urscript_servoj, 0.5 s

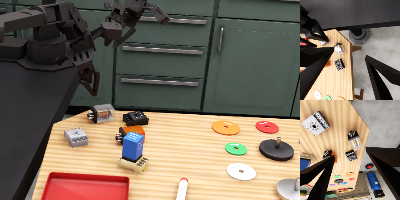R joints 70 27 70 -15 69 55, 291 17 113, 32 15 -94, -33 94 4, 66. L joints 36 9 87 27 89 18, 320 164 171, -33 -32 -89, 20 89 -40, 66. Camera 470 -1081 640, -3 89 -45, 100 7 7
servoj([1.2207, 0.4695, 1.2250, -0.2664, 1.2036, 0.9528]) # right
rq_move(0) # right
servoj([0.6320, 0.1644, 1.5214, 0.4759, 1.5449, 0.3185]) # left
rq_move(0) # left

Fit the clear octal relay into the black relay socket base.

servoj([1.2534, 0.5140, 1.3007, -0.3401, 1.0231, 0.9445]) # right
servoj([0.5276, 0.2013, 1.5643, 0.6771, 1.5139, 0.0812]) # left
